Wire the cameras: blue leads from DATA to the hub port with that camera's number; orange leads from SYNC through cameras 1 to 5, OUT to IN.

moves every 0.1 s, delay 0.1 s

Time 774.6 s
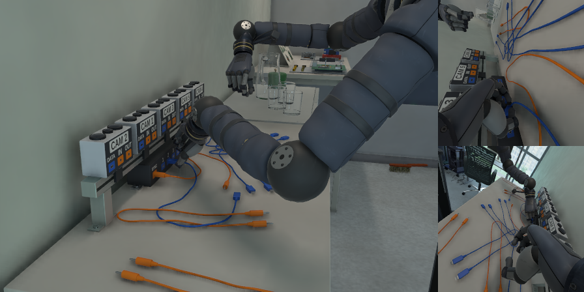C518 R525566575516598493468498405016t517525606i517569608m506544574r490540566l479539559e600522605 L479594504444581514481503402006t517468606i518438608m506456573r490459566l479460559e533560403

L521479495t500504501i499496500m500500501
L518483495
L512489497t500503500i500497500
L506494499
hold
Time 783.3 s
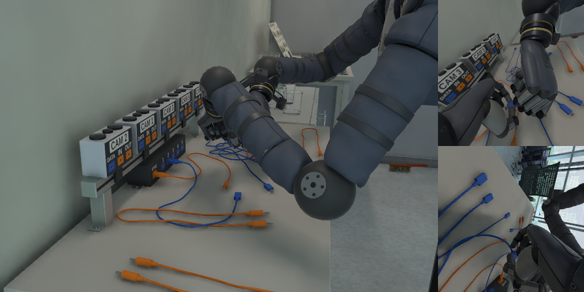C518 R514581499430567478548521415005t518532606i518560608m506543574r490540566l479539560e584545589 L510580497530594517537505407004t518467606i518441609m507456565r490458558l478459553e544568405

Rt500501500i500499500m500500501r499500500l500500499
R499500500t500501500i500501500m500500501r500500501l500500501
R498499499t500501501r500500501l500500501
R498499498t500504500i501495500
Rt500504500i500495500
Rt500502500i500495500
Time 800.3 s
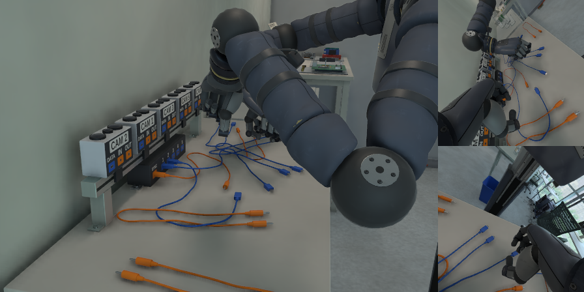C518 R533579498501600503590501457012t517528606i518566608m507543574r490540566l479539560e546523569 L504560444480598502494501400012t517472607i518434608m506456574r490460566l478461559e551550364

R524515505515472492500 L498511481500508507500
R521520504515474494500e485504466 L498510482501508506500
R517524503514477496500e488506467 L498509484501507506500
R510523502510483498500e493507475 L498506489501506505500
R505518501506490499500 L499503493500505504500
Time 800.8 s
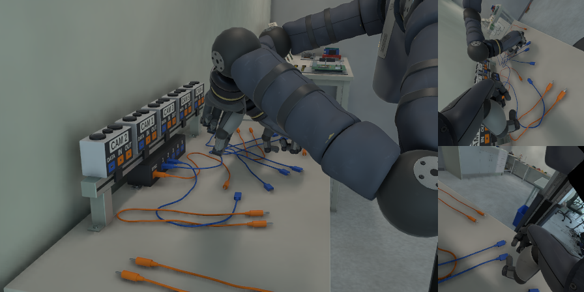C518 R544589501504595531600495502012t517528606i518566608m507543574r490540566l479539560e539526552 L503565435469595507480500402012t517472607i518434608m506456574r490460566l478461559e560548357

R502510501503495500500 L500501498
L500501500500501501500
hold
hold
R500505500
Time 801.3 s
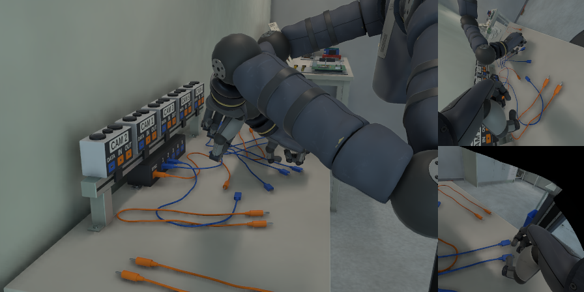C518 R545593501502594535600495508012t517528606i518566608m507543574r490540566l479539560e539527550 L502565434466594508476500403012t517472607i518434608m506456574r490460566l478461559e561548357

R500511500
R500516500
R500517500
R500515500
R500511500
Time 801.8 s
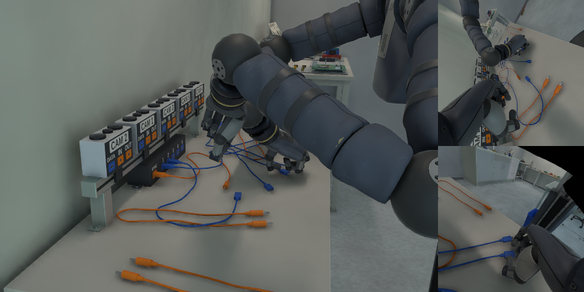C518 R545599501502594535600494508012t517528606i517566608m507543574r490540566l479539560e540531548 L502565434467594508476500403012t517472607i518434608m506456574r490460566l478461559e561548357

R500505500
hold
Rt499504501i500495500
hold
Ri501495500
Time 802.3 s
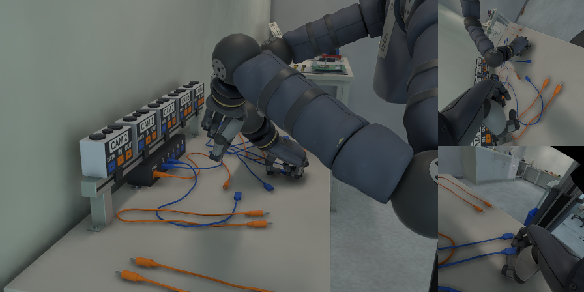C518 R544601501502594535600495508008t519530605i518563608m507543574r490540566l479539560e540532548 L502566434467594508476500403012t517472607i518434608m506456574r490460566l478461559e561548357

Ri501495500
Ri501495500
Rt499499500i500499499
Rt499502499i500498497m500500497r500501498l500500498
Rt500505498i501495496r500500497
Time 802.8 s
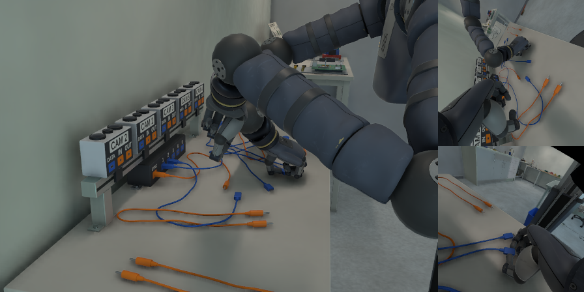C518 R544601501502594535600495508005t519531605i518560607m507544574r490540566l479539559e540532548 L502565434467594508476500403012t517472607i518434608m506456574r490460566l478461559e561548357

Ri501495498m500500497r500500497l501500497
Rt499505499i501494498m500500497r500500497
Ri501493498m500500497r500500497l501501497
Rm500500497r500500497
Rm500500497r500500497l500500498
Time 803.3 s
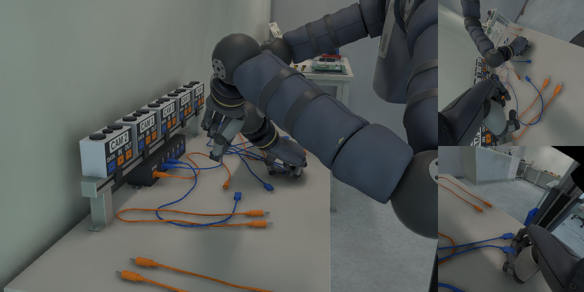C518 R544601501502594535600495508003t519533605i518560608m507544568r491540561l479540555e540532548 L502565434467594508476500403012t517472607i518434608m506456574r490460566l478461559e561548357

R500497501500503499500t499505498i501493496m500500497r499500497l500500498 L501500503500501501500
R499488501500508499500 L503500508499503503500
R495479501500515500500t499504498i501494497m500500497r500501498l500501498 L504501516499506504500
R491473501500524500500t500501499i501496498e502487521 L506503524499508505500
R487473501500530500500m500501499r500502500 L507503528498509507500
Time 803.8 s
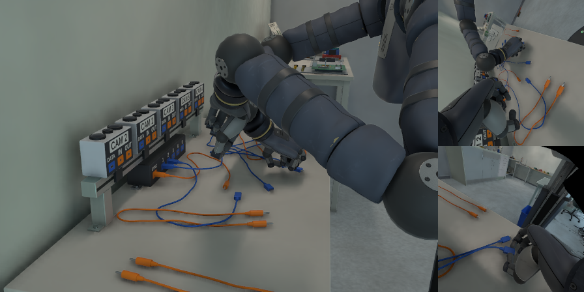C518 R543593501510594534599495486003t518533606i518560608m507544564r490541557l479541552e541529554 L504566440462592510469497405012t517472607i518434608m506456574r490460566l478461559e559550359

R484476502500533500500m500501501 L508503530498509507500
R483481502500534500500l500500501 L508504530499508506500
R482485502500535500500 L509504531500508506500
R482488502500535500500m500500501e512495525 L509503530500509506500
R482489503500535500500r500500501e514495526 L508503530500509506500
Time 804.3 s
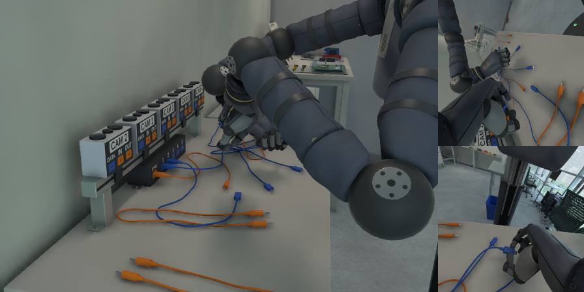C518 R534583502528594522572495430004t519533606i518559608m507545565r490542558l478541552e546526567 L508568457453587514455490411012t517472607i518434608m506456574r490460566l478461559e552555369

R481490503500535501500e516496526 L508503530500508506500
R482493503500535500500e518498526 L508504530500508506500
R482494502500535500500e519498525 L508504530500508506500
R482495502500535500500t500502499r500500499e520498524 L508503529501508506500
R482495503500535501500t499501499e521497523 L508503529501509505500
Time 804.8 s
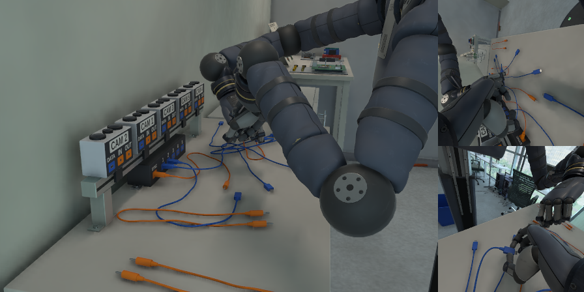C518 R524579502535594501514495401004t519533606i518559608m507545566r490542559l478541553e555524580 L511570473446582522444485419012t517472607i518434608m506456574r490460566l478461559e547561381

R483497503500536501500t500502499e522497523 L508504529501509505500
R483498502500536501500i501495498m500500499e521496521 L508504529501509506500
R484499502500536500500i501496498e519495518 L509503529501509506500
R485500502499535500500t500503498r499501499l500501499e517494515 L508503528501509506500
R487503502500533500500i501495498m500500499e514492513 L507503526502509506500
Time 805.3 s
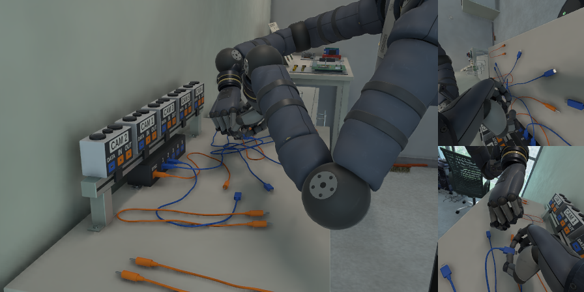C518 R515579502528594479451495413004t519533606i519559608m507545565r490542558l478541552e565521591 L515571489443575532433479429012t517472607i518434608m506456574r490460566l478461559e544565392

R490504501500528500500t500504498i501494497m500500498r500501498e510492510 L506502521502508505500
R494504500500521500500t500503498i500495497l500500499 L504502514501507504500
R497504500500513500500t500501499i500497498 L502501507501504503500
R499502500m500500501r500499501l501500501
Rm500500502l501499502
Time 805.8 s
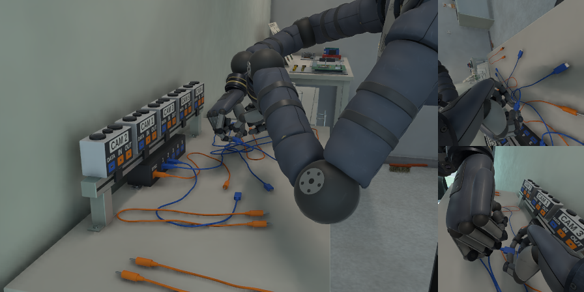C518 R512580503520594471425495434004t519533606i518560608m507545563r490543556l478542551e568519594 L517572496441571539428476435012t517472607i518434608m506456574r490460566l478461559e543565397

Rm500500502r500499502
hold
L500502501
L499504502501498501500
L498508503502497502500
L498512504503496502500
